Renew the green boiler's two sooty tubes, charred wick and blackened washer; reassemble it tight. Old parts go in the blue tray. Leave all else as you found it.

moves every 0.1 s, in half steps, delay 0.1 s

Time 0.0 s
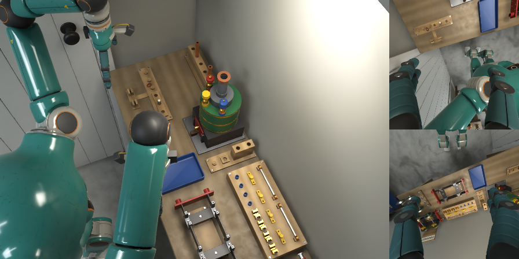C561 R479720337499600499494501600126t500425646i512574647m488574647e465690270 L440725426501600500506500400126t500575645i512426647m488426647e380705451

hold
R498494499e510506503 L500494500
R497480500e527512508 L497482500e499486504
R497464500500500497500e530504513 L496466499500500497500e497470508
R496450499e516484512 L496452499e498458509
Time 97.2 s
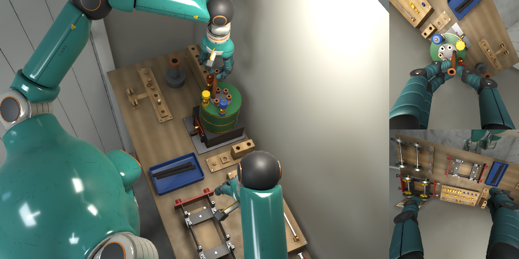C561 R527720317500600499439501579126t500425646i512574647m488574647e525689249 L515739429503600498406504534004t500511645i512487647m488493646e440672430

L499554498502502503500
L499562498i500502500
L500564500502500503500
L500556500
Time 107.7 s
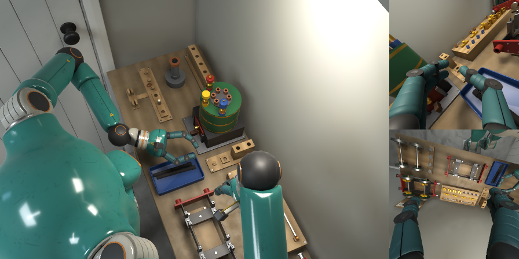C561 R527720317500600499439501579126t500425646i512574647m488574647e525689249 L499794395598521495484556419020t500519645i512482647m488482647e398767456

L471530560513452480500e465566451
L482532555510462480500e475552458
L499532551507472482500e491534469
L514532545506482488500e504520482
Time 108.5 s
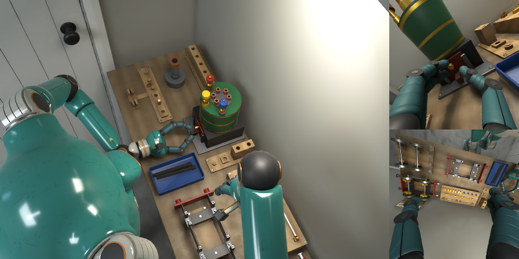C561 R527720317500600499439501579126t500425646i512574647m488574647e525689249 L497805417592501539530562427020t500519645i512482647m488482647e392784444

L500500500
hold
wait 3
L505500506
L513500513
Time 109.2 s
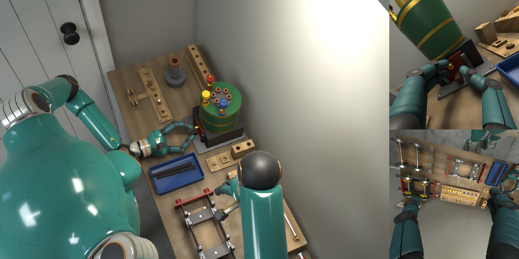C561 R527720317500600499439501579126t500425646i512574647m488574647e525689249 L497806417592501539530562427020t500519645i512482647m488482647e392784444

L514502515
L513502513
L513500510
L511500507
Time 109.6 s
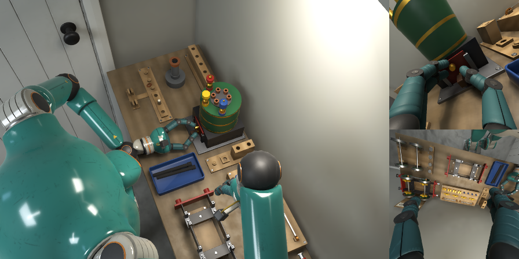C561 R527720317500600499439501579126t500425646i512574647m488574647e525689249 L500806420592501539530562427020t500519645i512482647m488482647e393783444

L507500502
hold
hold
Lt500496500i500504500m500505500
Lt500495500i500505500
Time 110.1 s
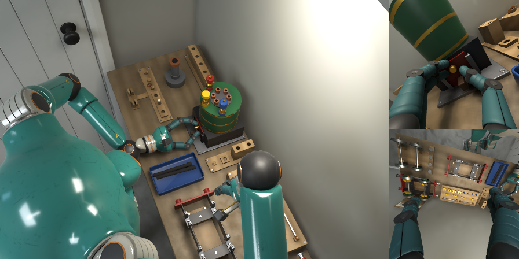C561 R527720317500600499439501579126t500425646i512574647m488574647e525689249 L501806421592501539530562427020t500519645i512482647m488482647e394783445

Lt500495500i500505500m500505500
Lt500495500i500505500m500506500
Lt500495500i500505500m500505500
Lt500498500i500505500m500506500
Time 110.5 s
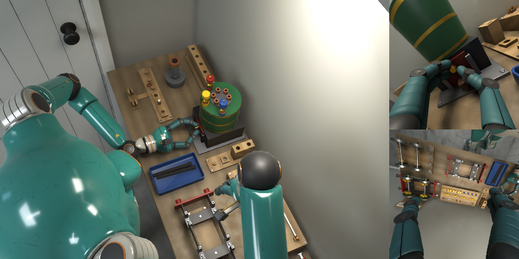C561 R527720317500600499439501579126t500425646i512574647m488574647e525689249 L501806421592501539530562427008t500513645i512488647m488488647e394783445

Lt500501500i500500499m500506500
L501500502t500496499i500502499m500502499
Lt500492497i500504498m500503498
Lt500490496i500506498m500503498
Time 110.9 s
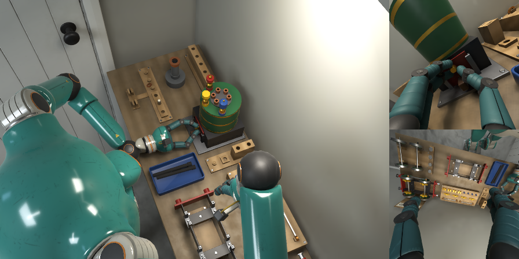C561 R527720317500600499439501579126t500425646i512574647m488574647e525689249 L501806421592501539530562427005t500512646i512489647m488492647e394783445

Lt500493497m500503498
Lm500504498
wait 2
Lt500491496i500508497m500505498
L500498500t500490496m500506498
L500492500i500508497m500507497
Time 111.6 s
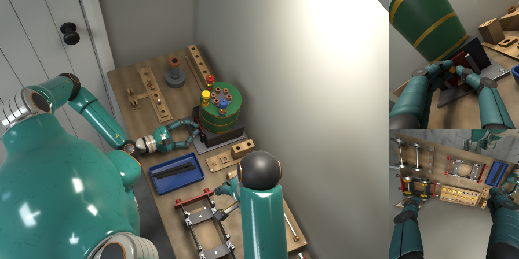C561 R527720317500600499439501579126t500425646i512574647m488574647e525689249 L502806421592501539530562427003t500511645i512490646m488492646e394783445

L500484500t500489495i500508497e505490509
L501468502e505486514
L501454502i500508497m500507497e502484516
L501450502t500488494i500509496m500508496e502482516
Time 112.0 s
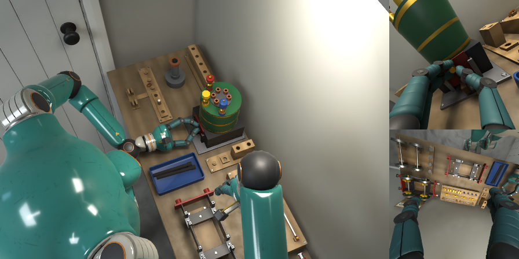C561 R527720318500600499439501579126t500425646i512574647m488574647e525689249 L502802421592501538530562427002t500510645i512491646m488493646e395781446

L500450500t500487494e503482513
L499460498e503486510
L496474498
L484484495
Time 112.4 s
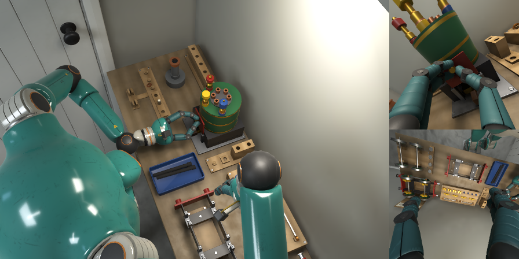C561 R527720317500600499439501579126t500425646i512574647m488574647e525689249 L501792421592501538530562427001t500510645i512491646m488493646e395777449

L470488488
L465490474500504503500
L469490463496512508500e486488508
L489494453493522513500e502474519
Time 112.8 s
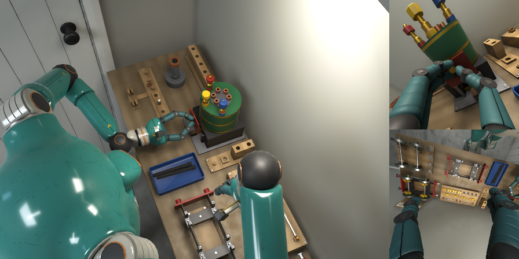C561 R527720318500600499439501579126t500425646i512574647m488574647e525689249 L496789417593502537528562427001t500510645i512491646m488493646e391777450

L512498443491532517500e518466524
L526498432489544519500e526456528
L529500427489552519500e530448530
L526498429491556515500e532440531
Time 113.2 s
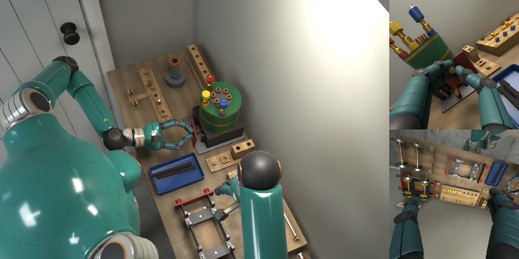C561 R527720317500600499439501579126t500425646i512574647m488574647e525689249 L497789404598516514502559419001t500510645i512491646m488493646e394770454

L520498441497556512500e529430531
L507492464507556515500e523406536
L493486488516554518500e515380539
L480484513523550520500e507362535
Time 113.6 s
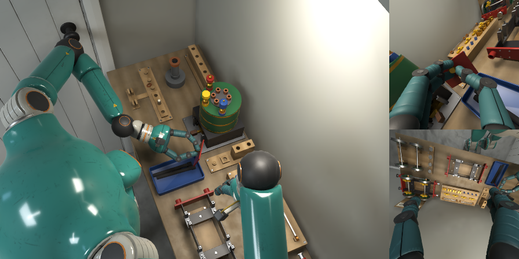C561 R527720317500600499439501579126t500425646i512574647m488574647e525689249 L501788391593527474463556426001t500510645i512491646m488493646e400755461

L472480532525548519500
L466478541526546518500
L464476548528546516500
L468476547524544514500
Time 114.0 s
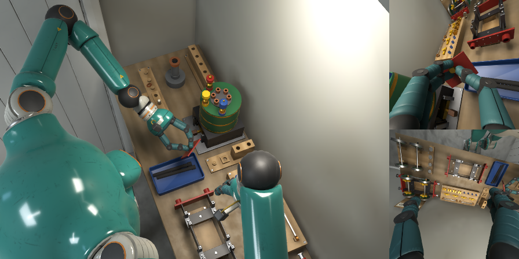C561 R527720318500600499439501579126t500425646i512574647m488574647e525689249 L495785395574545450433559456001t500510645i512491646m488493646e401724467

L482486532513526510500
hold
hold
hold
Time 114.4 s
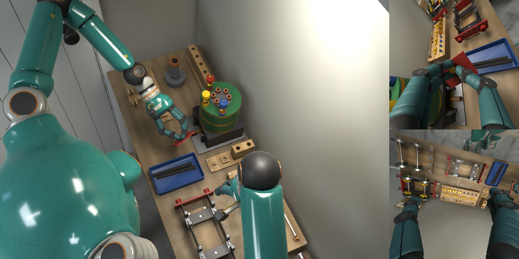C561 R527720317500600499439501579126t500425646i512574647m488574647e525689249 L490782401559556442422558477001t500510645i512491646m488493646e402707465

L481488525508528504500e495474494
L461478551515556509500
L453474567513568510500
L455480565509570508500
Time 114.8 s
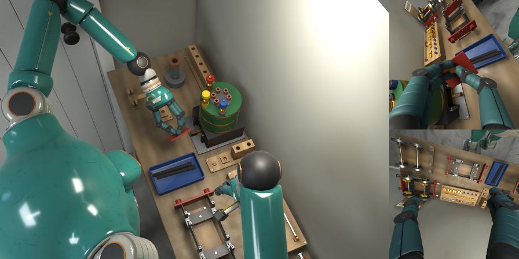C561 R527720317500600499439501579126t500425646i512574647m488574647e525689249 L485779406545561434418557496001t500510645i512491646m488493646e401702463

L463490577511570504500
L476504584518568501500
L499530587536554497500
L524554587554540491500
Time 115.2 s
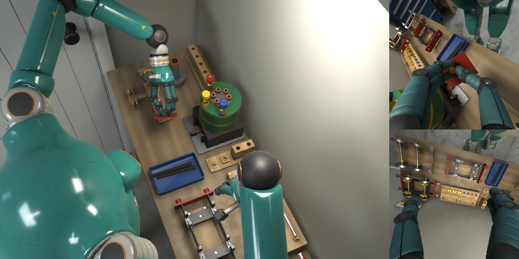C561 R527720318500600499439501579126t500425646i512574647m488574647e525689249 L476778422506569428426552543001t500510645i512491646m488493646e408701462

L539568583564530488500
L544572580567524489500
L543568573565520490500
L539560561557518492500
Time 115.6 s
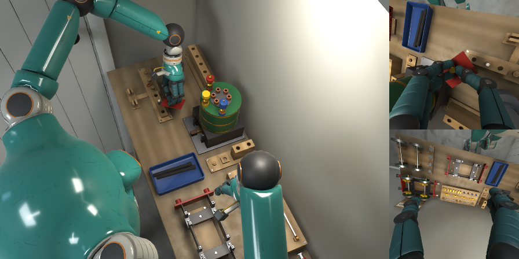C561 R527720317500600499439501579126t500425646i512574647m488574647e525689249 L482790438498591458442533574001t500510645i512491646m488493646e421699458

L530548545542514495500e544508481
L520542530529508495500e528522494
L512540519518504497500e516526501
L506536508510504500500e514526502
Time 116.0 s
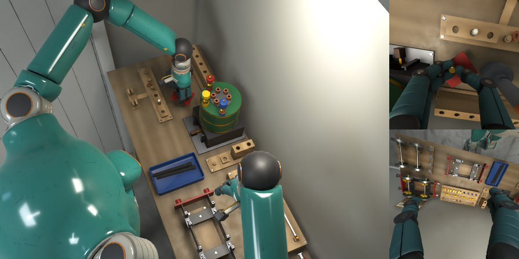C561 R527720317500600499439501579126t500425646i512574647m488574647e525689249 L490804451500600496452504588001t500510645i512491646m488493646e431701454

L504532505e511522501
L500532500499500498500e507520502
L498528501488500491500
L495522504480500487500
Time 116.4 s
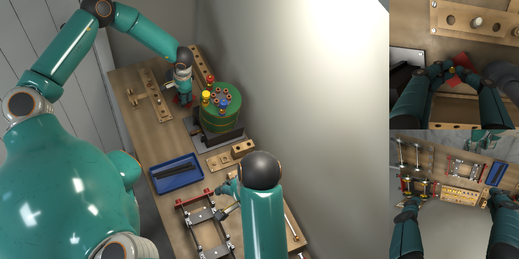C561 R527720318500600499439501579126t500425646i512574647m488574647e525689249 L491811453500600500454500589001t500510645i512491646m488493646e433706455

L496510505484500492500
L498504501t500489495
Lt500494497i500506497m500504498
Lt500504500i500498499m500496500
